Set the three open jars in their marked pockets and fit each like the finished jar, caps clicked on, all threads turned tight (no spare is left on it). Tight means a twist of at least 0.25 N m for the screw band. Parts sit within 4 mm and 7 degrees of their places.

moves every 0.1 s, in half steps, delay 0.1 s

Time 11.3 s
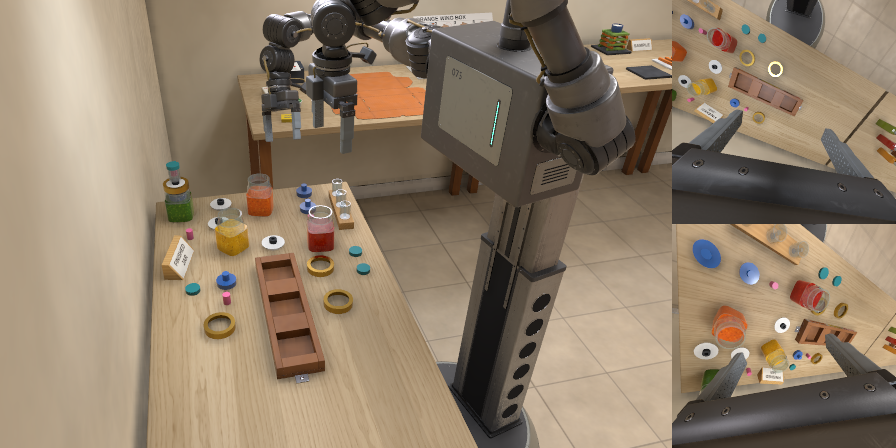C534 R465679611509590456574465443110e507610676 L500620497500600500543500410110e564530474

R473508475512466512500e447478462
R472502485514466512500e453474464
R474498493516468513500e459468467
R476494503516472511500e467468471
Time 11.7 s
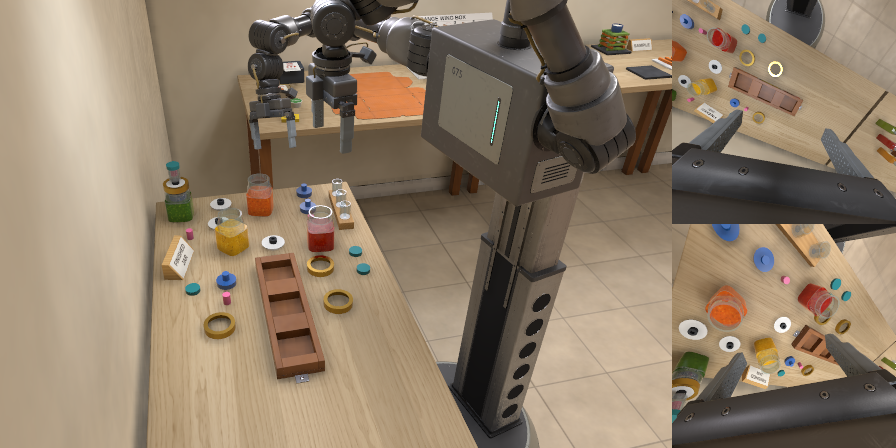C534 R460681607511593466588475459110e498606668 L500620497500600500543500410110e563530473

R476488511518474511500e471462471
R475486517518476511500e475460471
R475482521518478511500e481458475
R477480525518480509500e485458477
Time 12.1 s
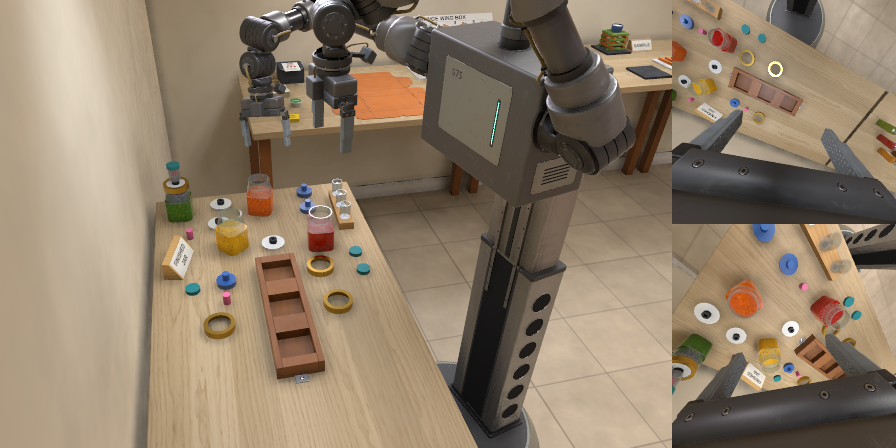C534 R455679609509597479595486473110e493598663 L500620497500600500543500410110e563530473

R477478527516482509500e489460480
R477476529516486509500e494462486
R479476529514488508500e496464486
R483476527514490506500e498466488
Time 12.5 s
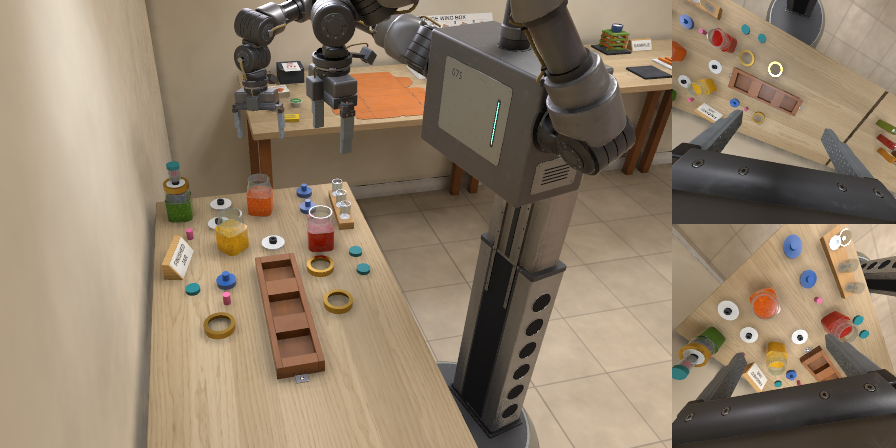C534 R450674615505599490598494483110e492591660 L500620497500600500543500410110e563530473

R485478526512490506500e500470490
R489482522510492504500e500476492
R491484520508494504500e500482494
R494488514506496502500e500482494
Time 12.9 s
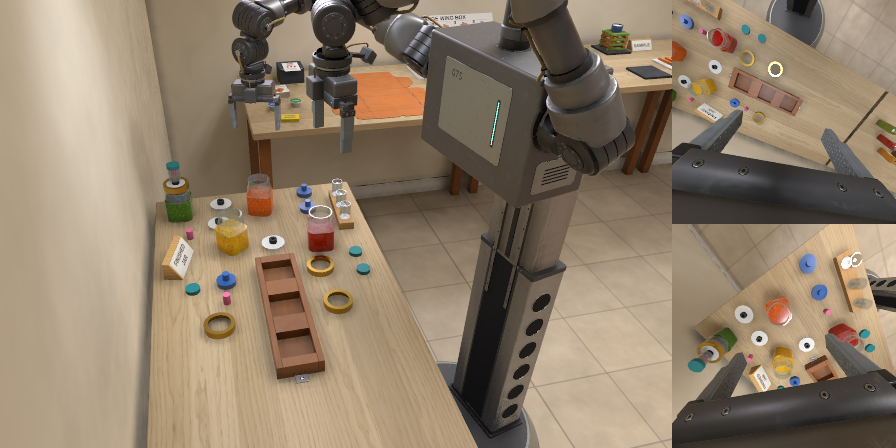C534 R448670619501600497599498490110e492586659 L500619497500600500543500410110e563530473

R496492510504498502500
R498496504
hold
hold
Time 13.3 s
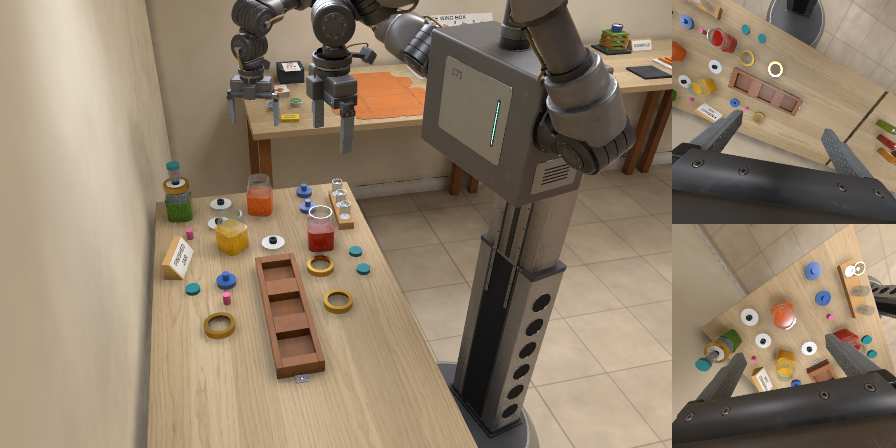C534 R447669621500600500600500491110e492584658 L500620497500600500543500410110e563530473

hold
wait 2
R502532500502500500492 L513520478500494500500
R502564500e488542502 L525542457500486500500
R502594500e484566503 L536560437500480500500
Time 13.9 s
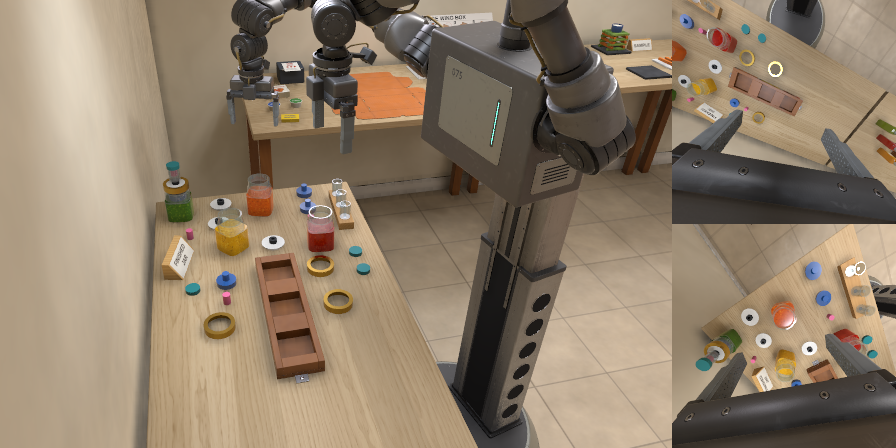C534 R447673621500600500600500491104e491587658 L502622495500600500546500411110e564530470

R498606498e486574504 L541568427500478500500e497516420
R500614500e484570497 L543572423500478500500e493524410
R500612500e486570496 L545574423500476500500e491536400
R500592500e490558496 L545572425500476500500e492546398
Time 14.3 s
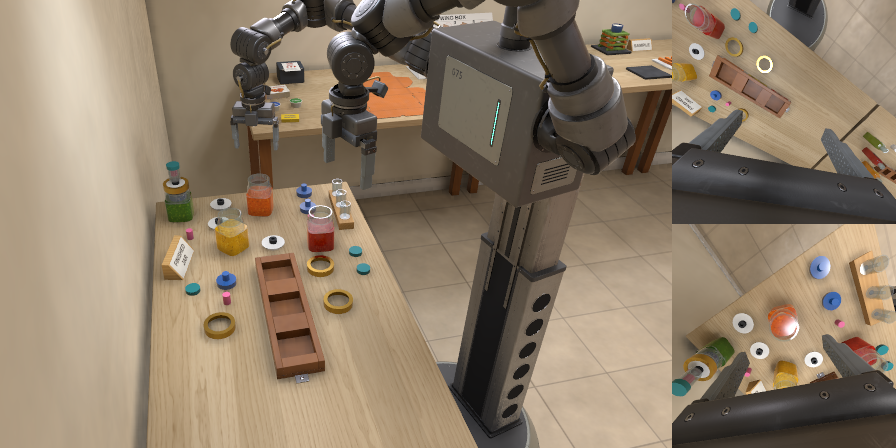C534 R447694621501600501600499491102e487601657 L509635481500600500558500419110e563535453

R500570500 L547570426500476500500e494554396
R500538500 L545570425500476500500e498560398
L547572424500476500500e502568398
L545574423500476500500e505576400
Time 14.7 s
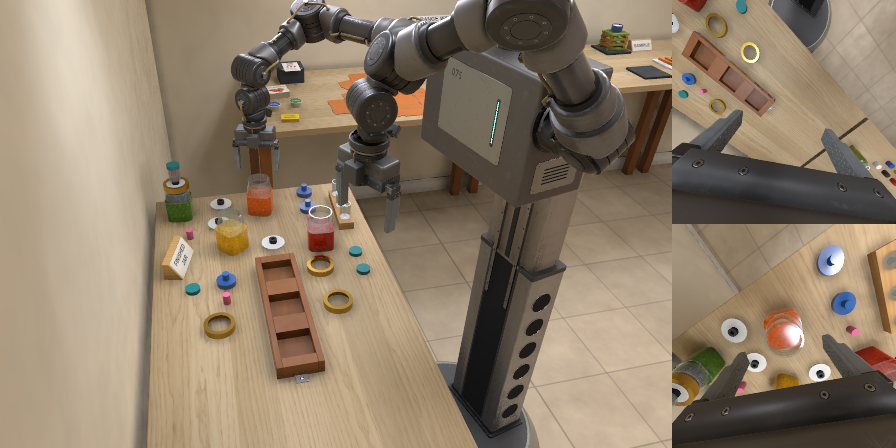C534 R447706621500600501600500491102e486607656 L518649467500600500571500430110e562547432

L545572425500478500500e511580402
L545572425498478500500e517588405
R500500500 L545572425498476500500e525586411
L545572425500476500500e535586417
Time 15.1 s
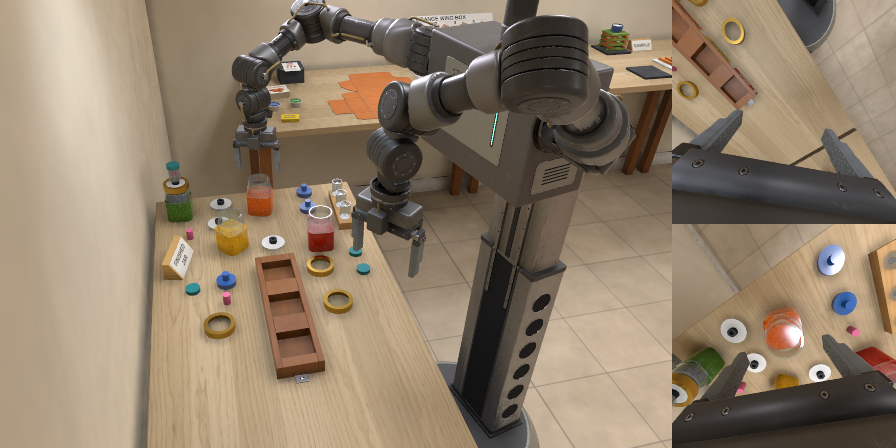C534 R447706621500600500600500491102e486606656 L527664452500600500581500442110e566564413

L545570425500476500500e541582427
L545572425500476500500e548586430
L545570427498478500500e550588438
L538560437498480500500e548568452
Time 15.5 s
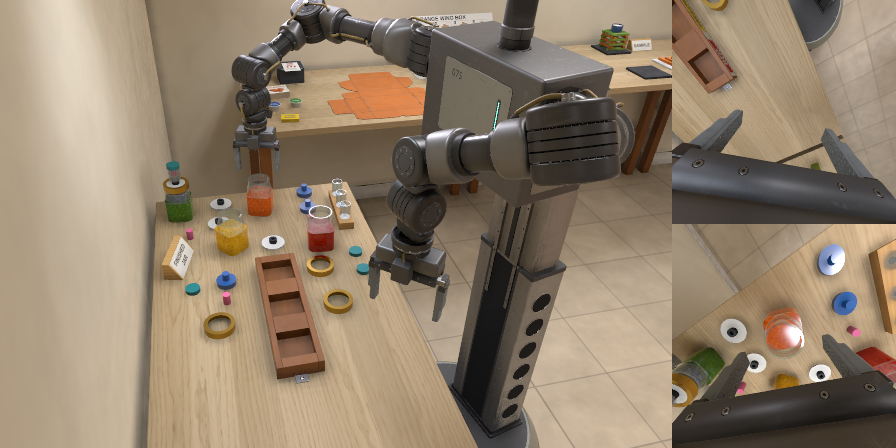C534 R447706621500600500600500491102e486606656 L535678437500600500590500456110e575580398

L528546453500486500500
L515524474500492500500
hold
L500500500
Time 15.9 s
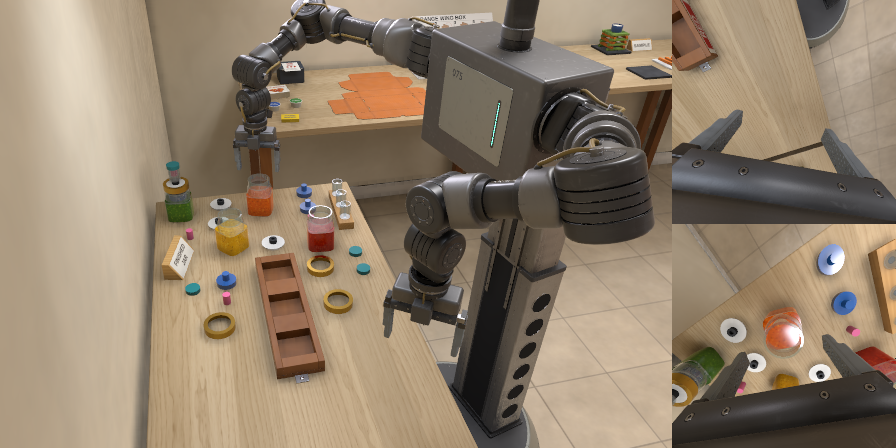C534 R447706621500600501600500491102e486607656 L541686429500600500593500464110e581586394

hold
L500500500
R500514498500498500500
R500538496500492502500
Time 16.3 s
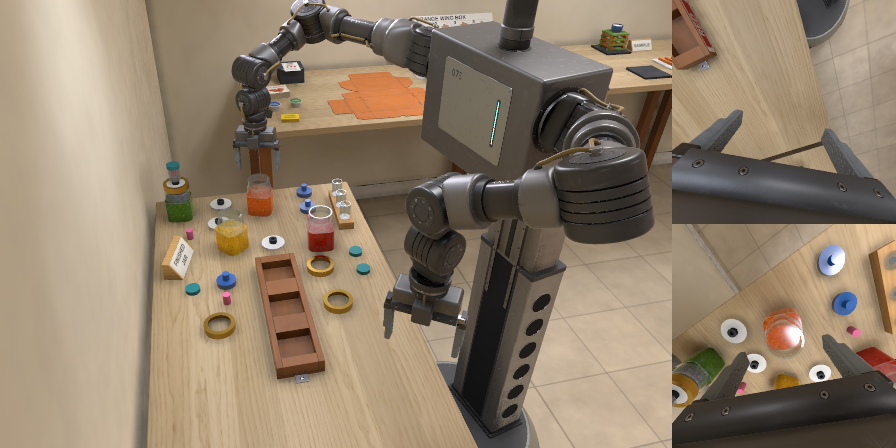C534 R447706621500600500600500491102e486607656 L541686429500600500593500464110e581586394

R498562498500490502500e490536488
R498578498
R498582500
R500580500
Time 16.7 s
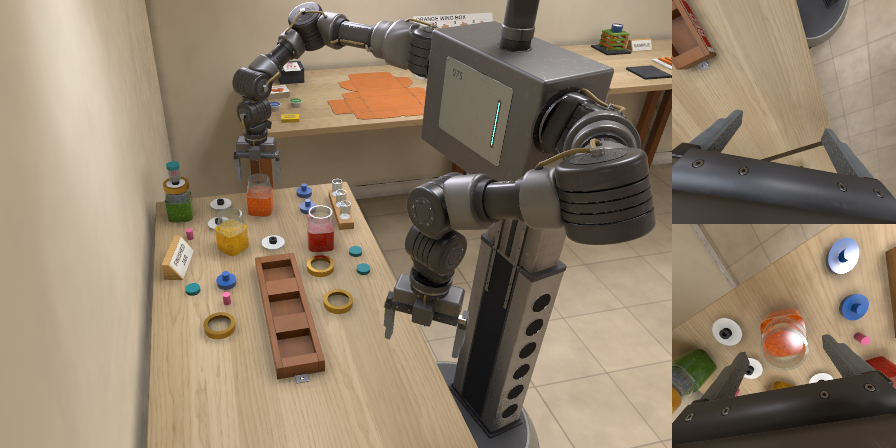C534 R446719621500600500600500496102e483614653 L541686429500600500593500464110e581586394

R500566500
R502548500
R500528500500502500466
R500512500500506500500
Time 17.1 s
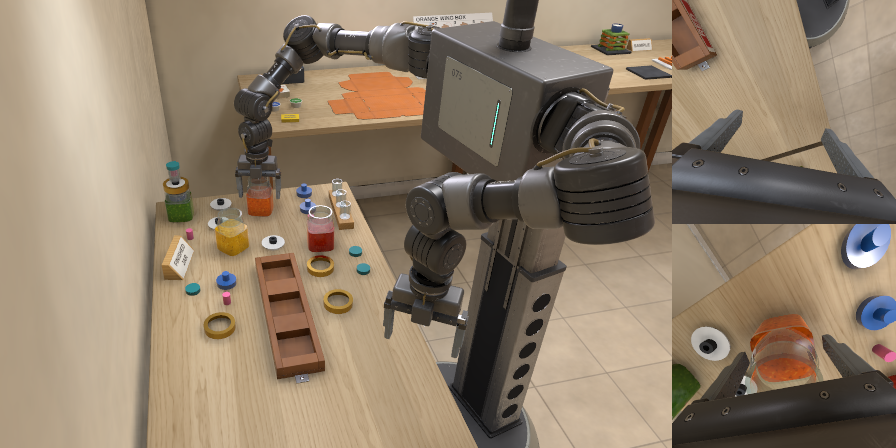C534 R446731621499600500600501496102e482620649 L540686429500600500593500464110e580586394

R500502500498508500500
hold
R500500500500502500500
hold
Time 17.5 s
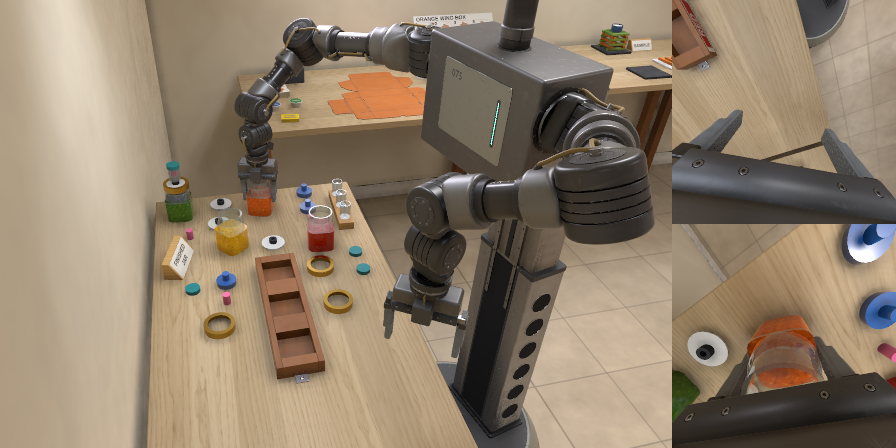C534 R446732621500600500600500492074e482620650 L541686429500600500593500464110e580586394

hold
hold
R500500500500500500490
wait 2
R500468498
R502438496
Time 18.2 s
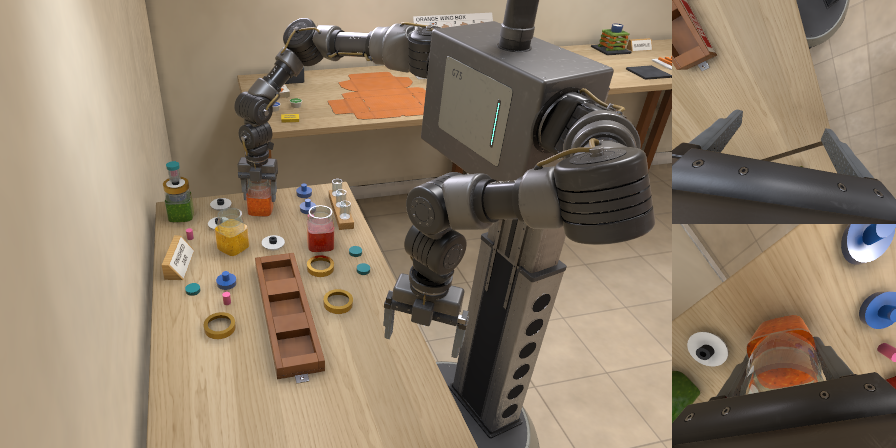C534 R446732621500600500600500492074e482620650 L541686429500600500593500464110e580586394

R515412478500498502500
R533410459500494500500e509456518
R548422432500492500500e496464500
R553442416500490500500e488476486
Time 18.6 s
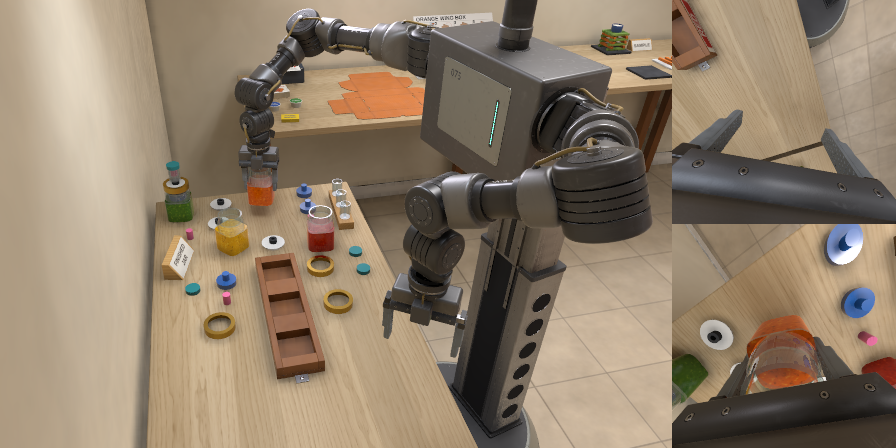C534 R450716616499600500600501494074e484612654 L540686429500600500593500464110e580586394

R555458406500488500500e475484469
R549462404500488500500e467486457
R545462402500490498500e464484445
R542462397500490498500e458482433
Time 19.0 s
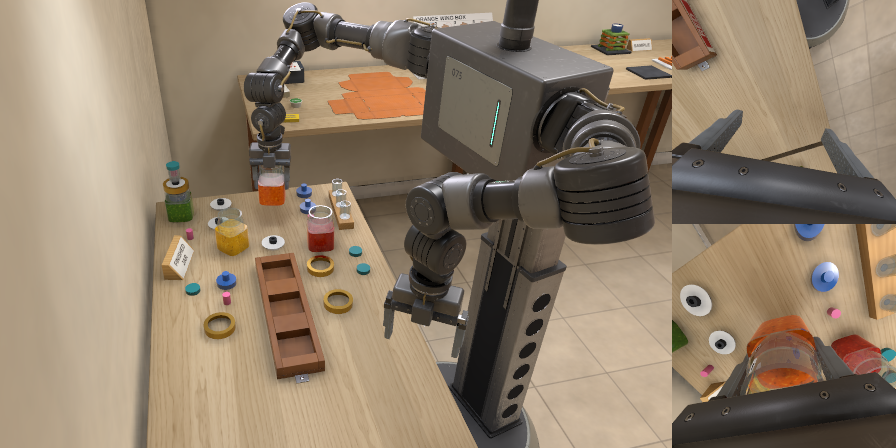C534 R460708598499600500600501501074e479609646 L540686429500600500593500464110e580586394

R536466393500488500500e457482420
R530472393500488500500e457488410 Le500502500
R524484389500488500500e459492403
R516494388500488500500e464498395
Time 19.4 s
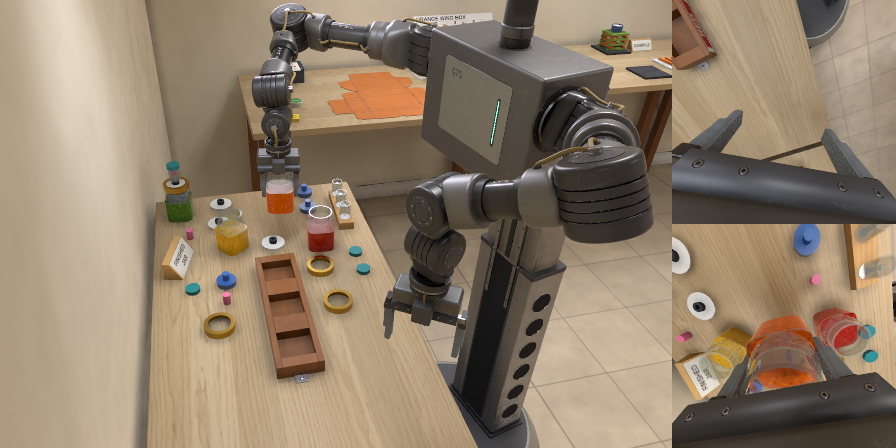C534 R467703577499600500600501509074e470607628 L540686429500600500593500464110e580586394

R510508388500488500500e468506391
R504514390498490500500e478510391
R498518388498490500500
R492520394500490500500
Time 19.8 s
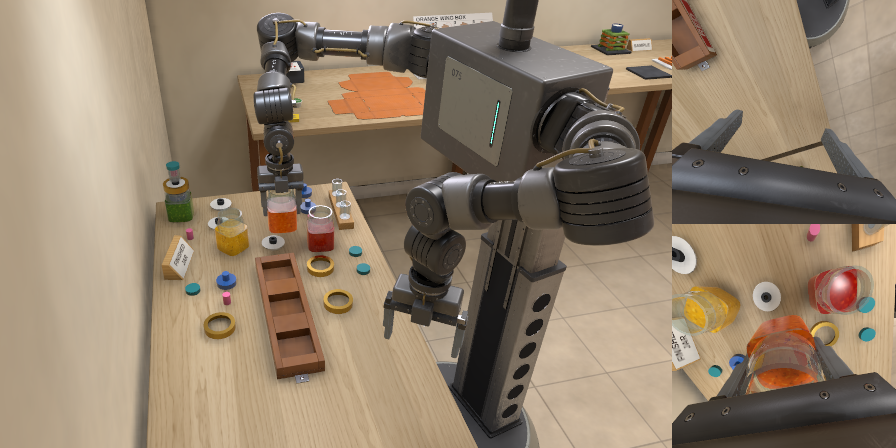C534 R468705555500600500599500516074e465609606 L540686429500600500593500464110e581586394

R489518410500490500500
R490514432500492500500
R493504462
hold
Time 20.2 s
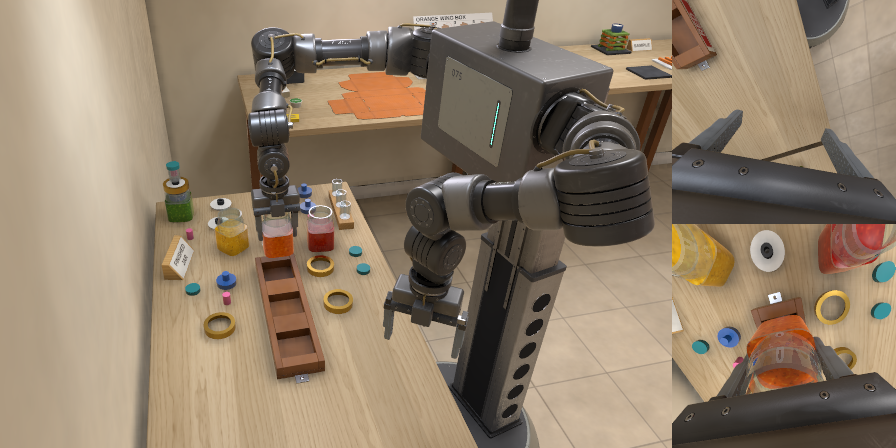C534 R467709538500600501597500522074e465612591 L540686429500600500593500464110e581586394

R502496502
hold
hold
hold
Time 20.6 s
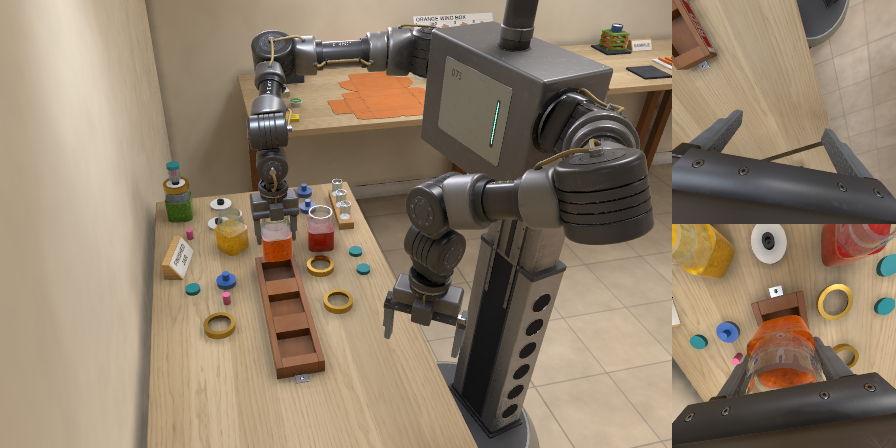C534 R466709538500600500597500522074e465612591 L540686429500600500593500464110e581586394

R500520500
R500542502
R502558504500498500500
R500554502498498502500
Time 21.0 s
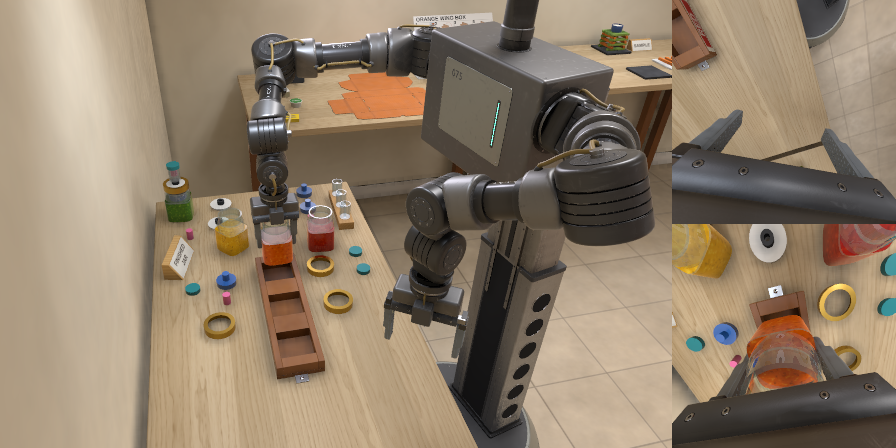C534 R466715538500600500597500523074e465617591 L541686429500600500593500464110e581586394

R500542500
R502526500
R502520500e502512494
R502524500e502514490
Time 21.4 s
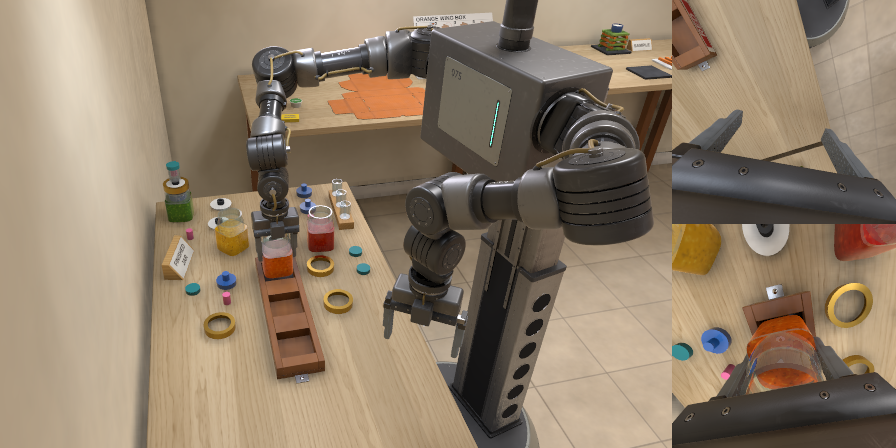C534 R466723538499600500597501523074e466622590 L540686429500600500593500464110e581586394

R500528500e502514490
R500524500
R500512500
R502502500
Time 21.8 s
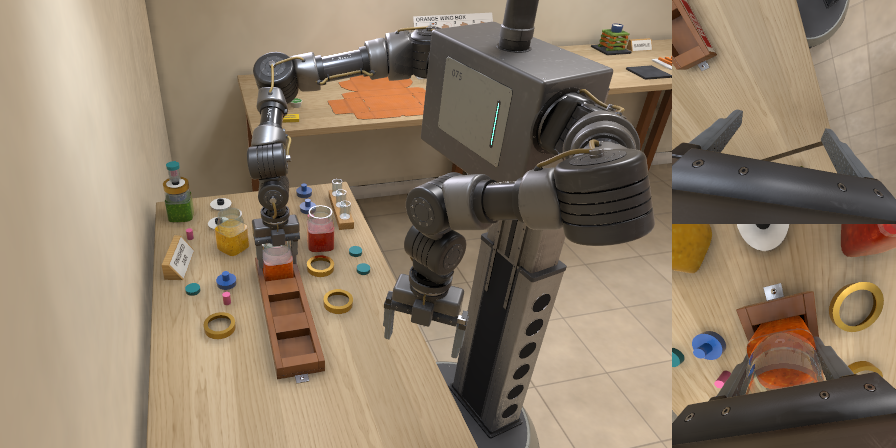C534 R466729538500600500597501523074e466625589 L540686429500600500593500464110e581587394

hold
hold
hold
R500502500500500500516
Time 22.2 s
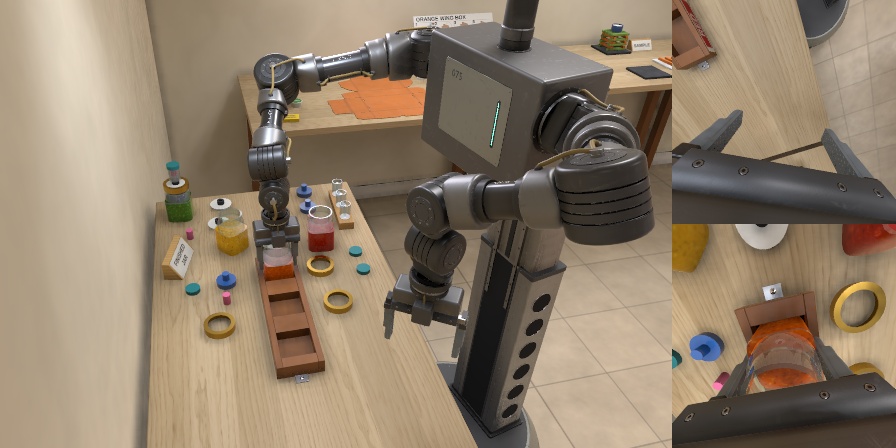C534 R466729538500600500597501523074e466625589 L540686429500600500593500464110e581587394

hold
hold
hold
R500484502
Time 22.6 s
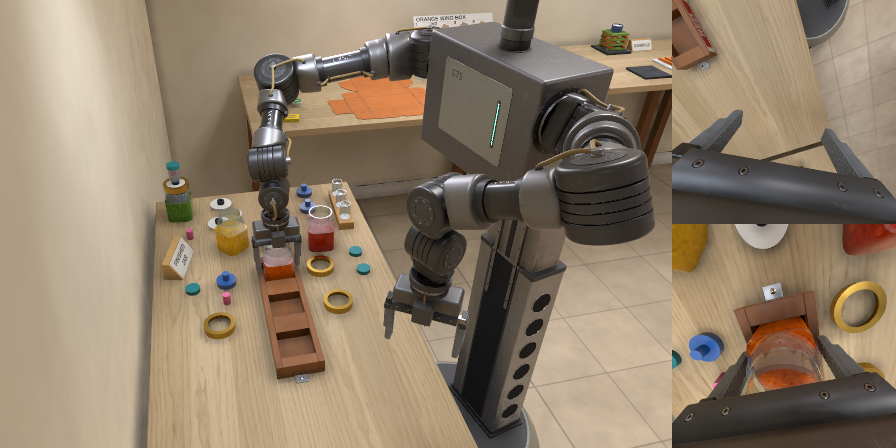C534 R467729538499600500597501523090e467625588 L541686429500600500593500464110e581587394

R500456502
R500424500
R502404500
R494402510500496500500
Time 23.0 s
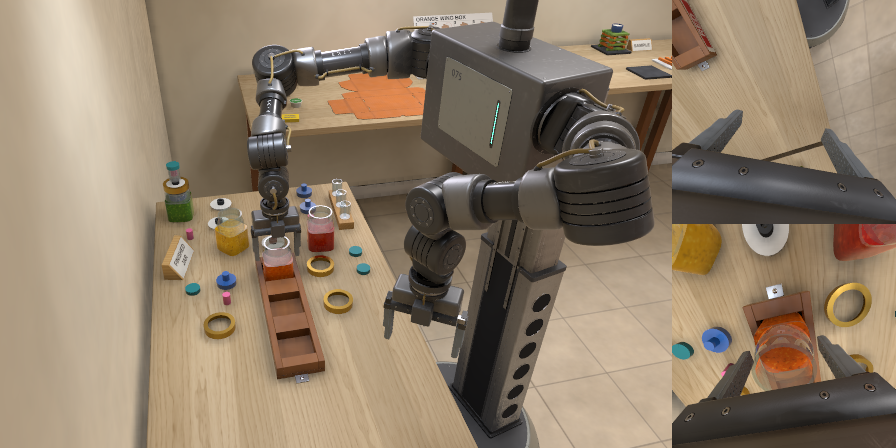C534 R467717538499600499597501523090e465617591 L540686429500600500593500464110e581587394

R477410525502488500500e497428530
R459436543502478498512
R444468556500468498500
R436494568500464500500
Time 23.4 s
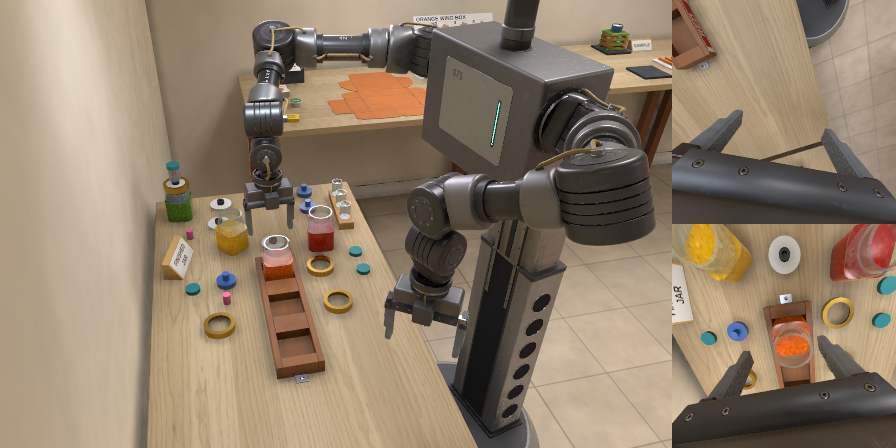C534 R460704545500600500593500536090e465607599 L541686429500600500593500464110e581586394

R431504572500462500500
R432506570500462500500
R434506568500462500500
R434504568500462502500
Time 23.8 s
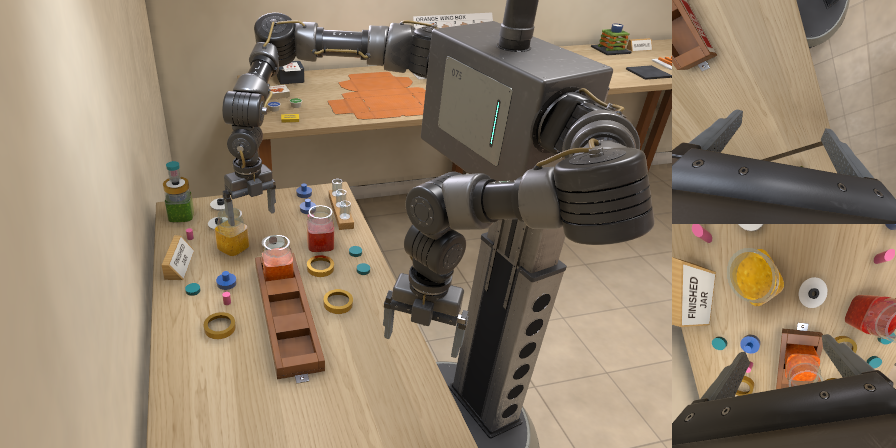C534 R446705559500600499581500559102e466606609 L540686429500600500593500464110e581586394

R434504568500462502500e505490526
R438506562502466502500
R446506552502472502500
R465502535500480500500
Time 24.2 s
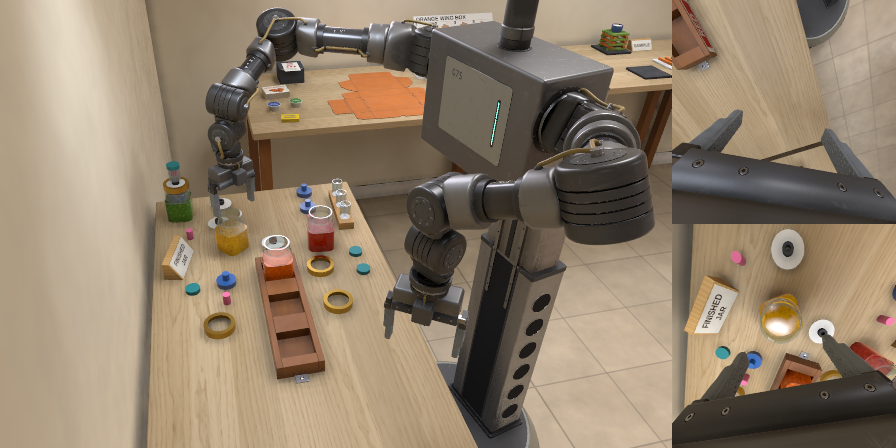C534 R434706571500600500565500576102e466605613 L541686429500600500593500464110e581586394

R483500517500490500500
hold
hold
hold
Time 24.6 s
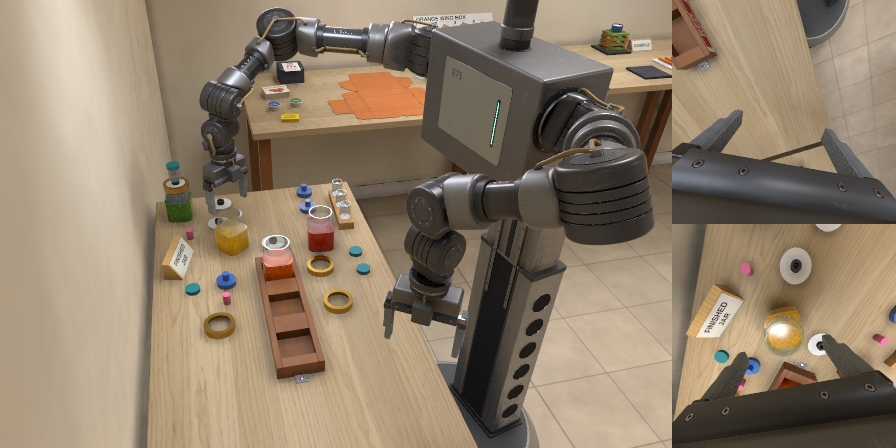C534 R432706573500600500562500579102e466605613 L541686429500600500593500464110e581586394

hold
R500524500500494500500
R500552500500490500500
R502576500
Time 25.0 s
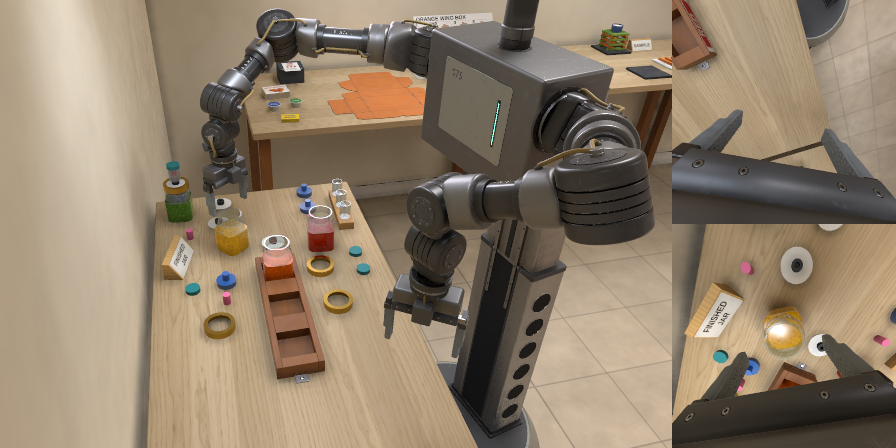C534 R432710573500600500559500581102e466608612 L541686429500600500593500464110e580586394

R500580498
R500580500
R500574500
R502558500
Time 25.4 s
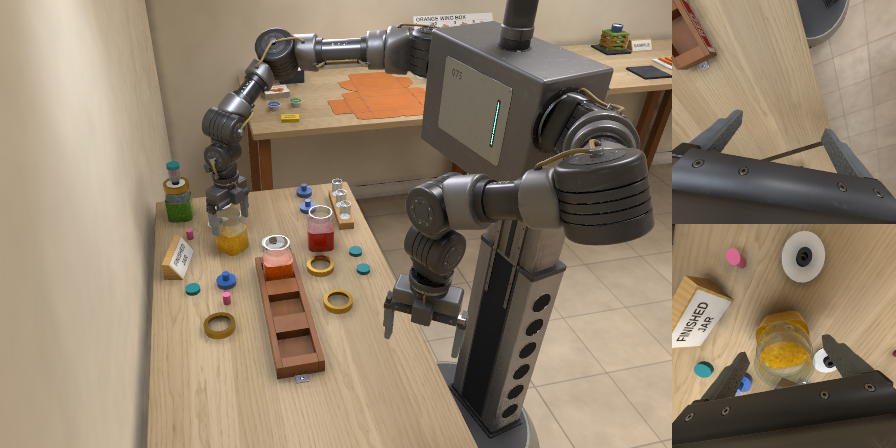C534 R432726573500600500558500581102e466618608 L540686429500600500593500464110e580586394

R500540500500500502466
R500520498500504502500
R500508500500508500500
hold
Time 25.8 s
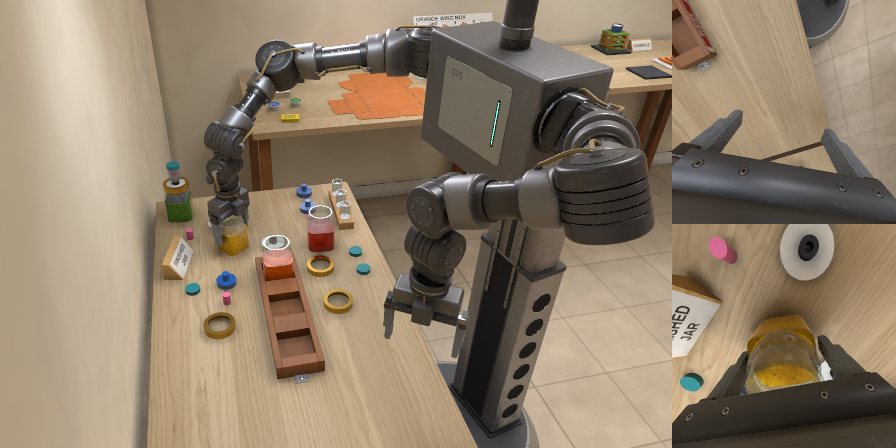C534 R432732573500600500560500580076e466623607 L541686429500600500593500464110e581586394

hold
hold
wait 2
R500466500500500500490e500470510
R500434496500502500500e496446512
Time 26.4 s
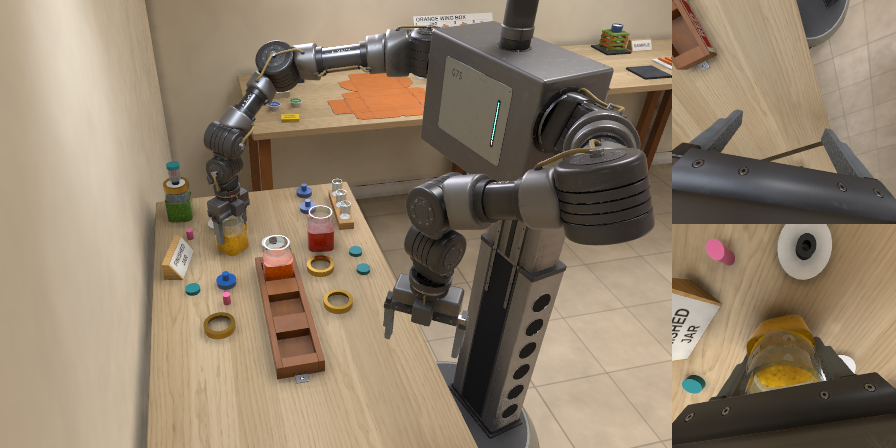C534 R432731573500600500561500579074e466622607 L540686429500600500593500464110e581586394

R493408472498506502500e494434502
R492406444500512500500e495448474
R489420414500518500500e494466444
R490440394500522500500e495478420
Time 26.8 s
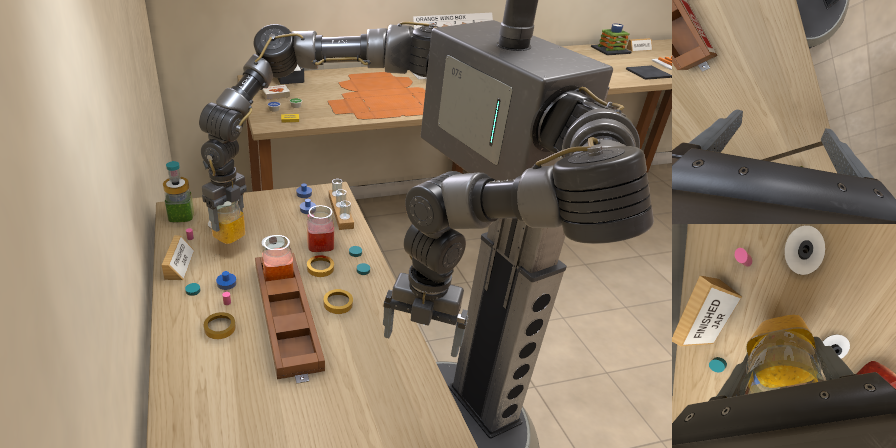C534 R430714564500600500567500574074e465611603 L541686429500600500593500464110e580586394

R496460386500524500500
R504464386500524500500
R518466389500524500500
R532468393500524500500
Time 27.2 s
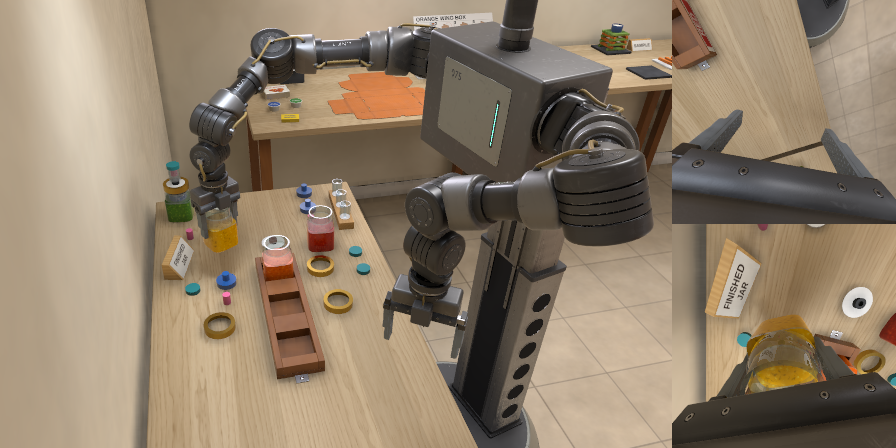C534 R431707542500600500578500563074e465610585 L540686429500600500593500464110e581586394

R548468396500524500500
R559470402500524500500
R571472410498524500500
R581474421498526500500e511488462
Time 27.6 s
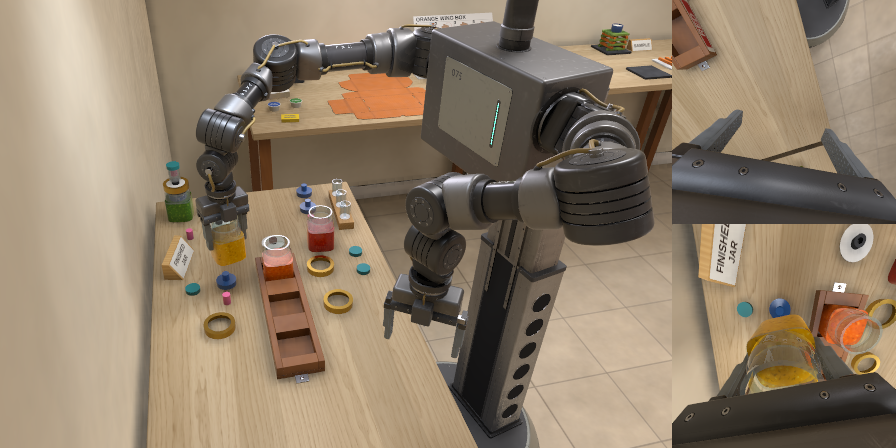C534 R442702522500600500587500548074e468610572 L540686429500600500593500464110e581586394

R592484435500526500500e509492466
R600496443500524500500e509488464
R604520454500524500500e509508466
R599532459500522500500e511522466 Le500500498
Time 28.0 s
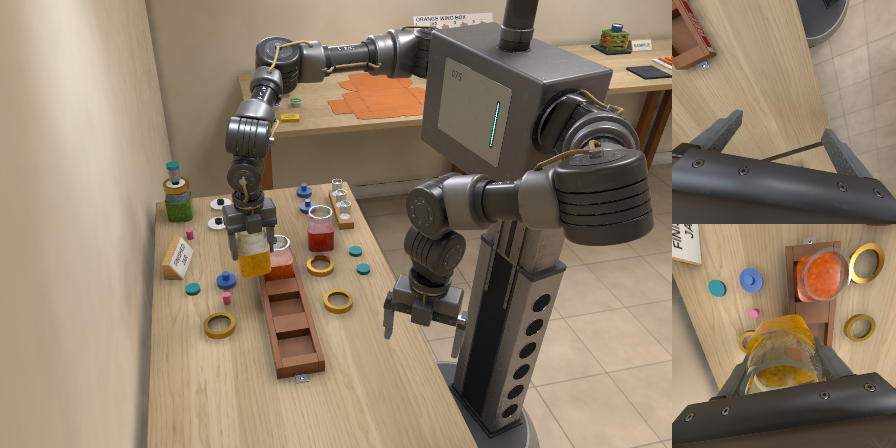C534 R460702510499600500594501533074e470608566 L540686429500600500593500464110e581586394

R585540473500520498500e511536474 Le500506498
R565530480498514498500e507530480
R538518493e504518490 Le500492502
R516504499500502500500e502504496
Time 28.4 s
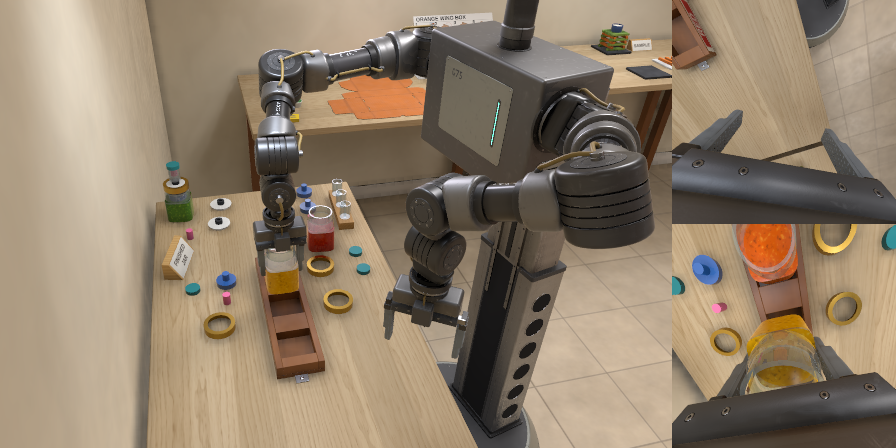C534 R474709506500600500597500523074e472615562 L540686429500600500593500464110e581587394

hold
hold
hold
R500520500
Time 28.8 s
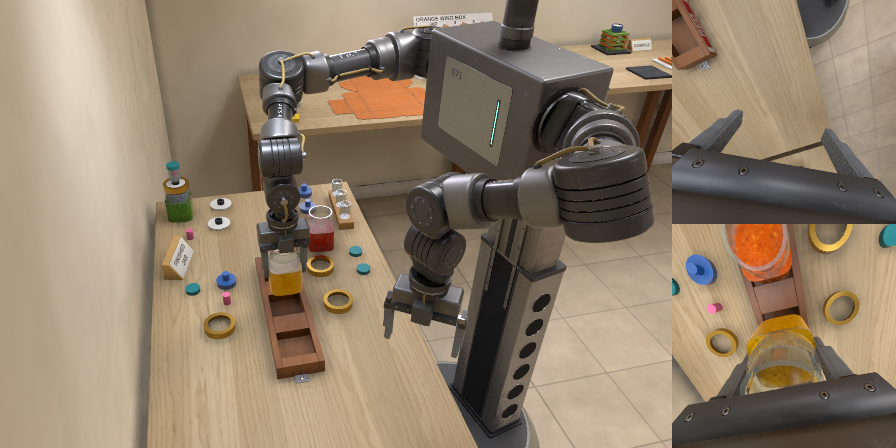C534 R474709506500600500597500523074e472615561 L540686429500600500593500464110e580586394

R500544500
R502560502
R500554500
R500540500
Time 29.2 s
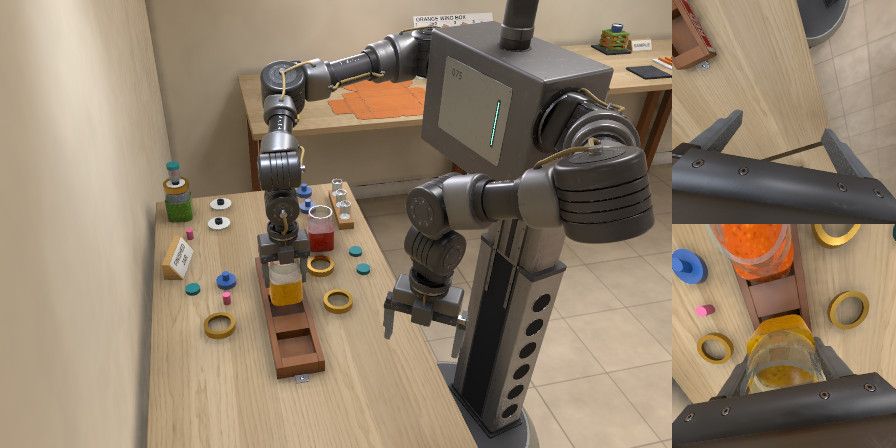C534 R474719506500600500597500523074e473622560 L540686429500600500593500464110e580586394

R502526500
R502522500
R502526500
R500526500
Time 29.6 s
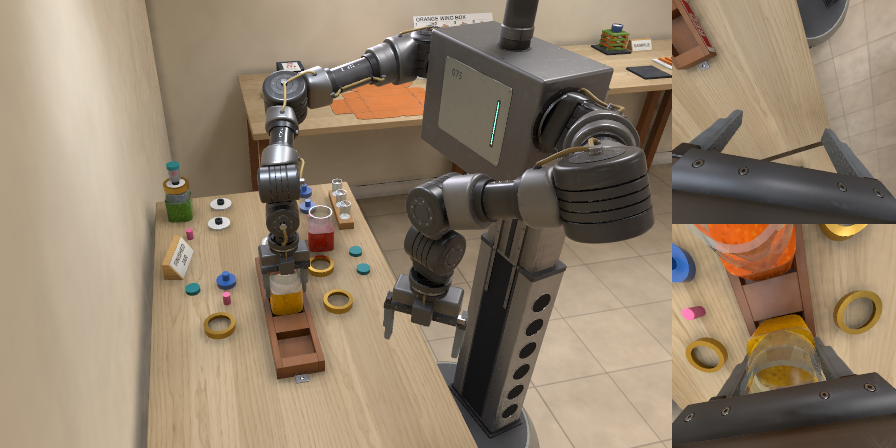C534 R474725506500600500597500523074e474626559 L540686429500600500593500464110e580586394

R500524500
R500514500
hold
hold
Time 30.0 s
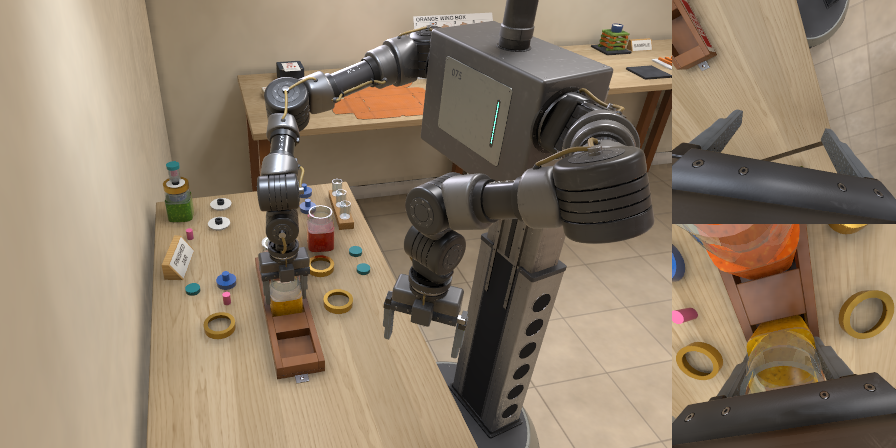C534 R474729506500600500597500523074e475629558 L540686429500600500593500464110e580586394

R502500502500498500516
hold
hold
hold
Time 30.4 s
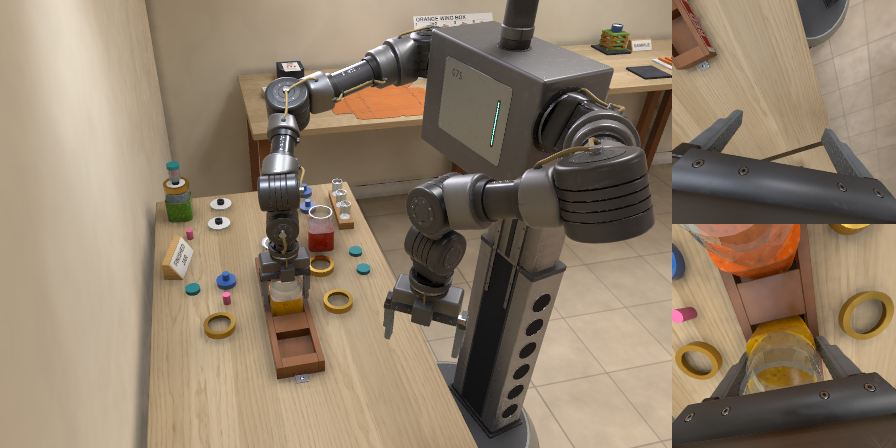C534 R474729506500600500597500524090e475629558 L541686429500600500593500464110e580586394

R500482500
R500452500e490462506
R500418500e486438512
R500396502e483426515
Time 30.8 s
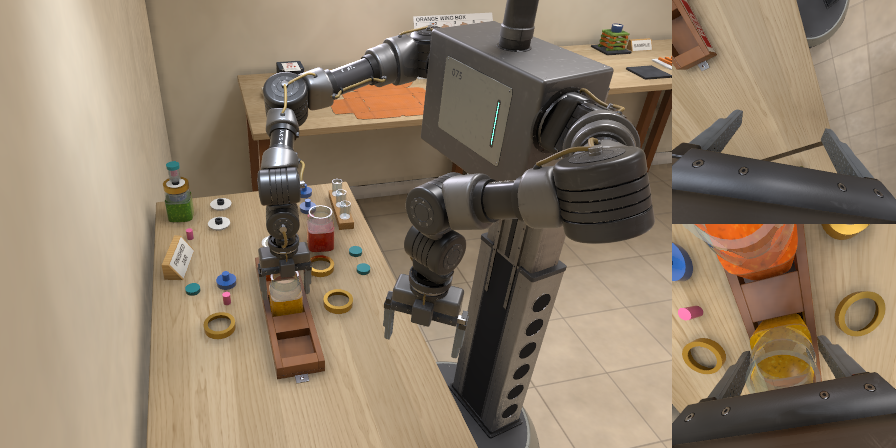C534 R474721506500600500597500524090e473623560 L540686429500600500593500464110e580586394

R507396518500502500500e481428531
R516416551
R521444581500504500512
R526476603500506498500e475466587 Le500502500
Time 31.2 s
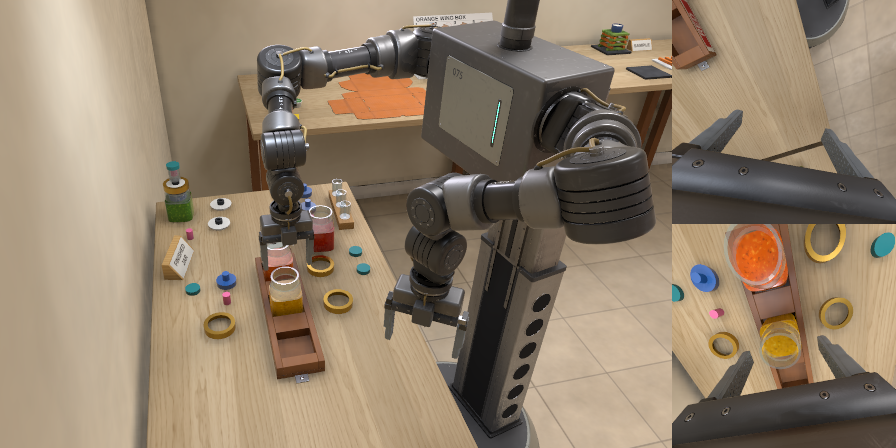C534 R476704514499600499597501523090e469611569 L541686429500600500593500464110e580586394

R530498615500506498500e479474591 Le500504500
R532504615502506498500
R532506613502506498500
R532504613500506500500
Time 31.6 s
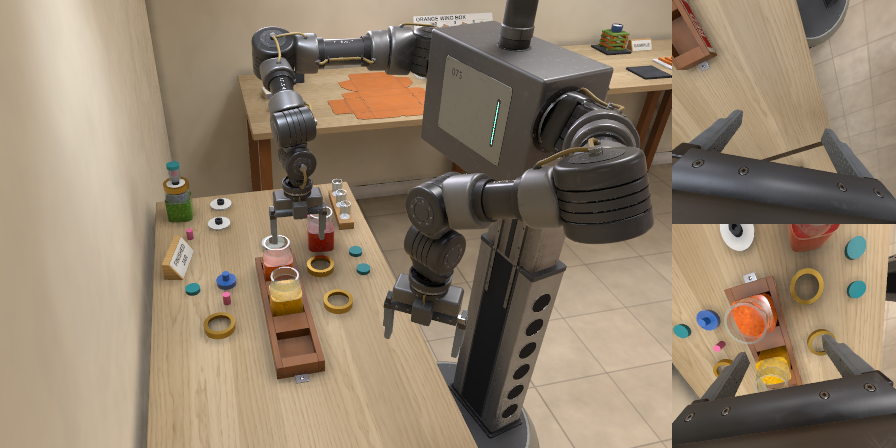C534 R482704536499600500598501518102e465608588 L540686429500600500593500464110e580586394

R532506615500506500500
R532506617500506500500
R532508615502506498500
R532508613502506498500e512504602
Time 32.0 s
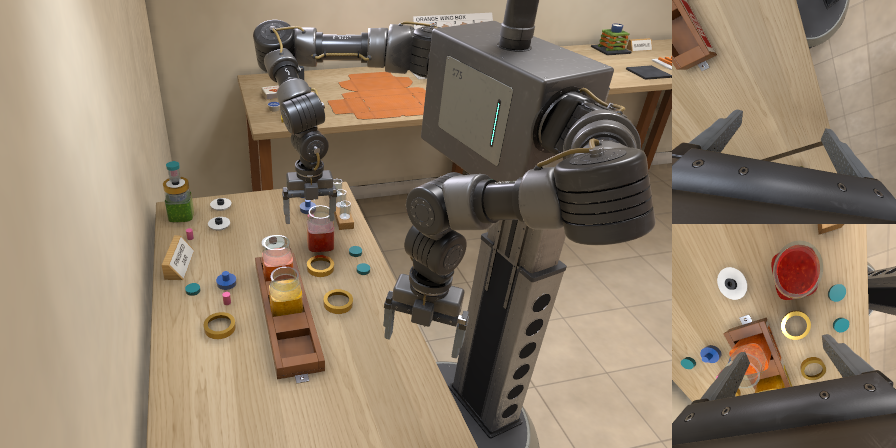C534 R488705559499600499599501514102e466610609 L541686429500600500593500464110e580586394

R529506601e517502595
R525504585500504500500e521504585
R518504557e516506559
R507502528
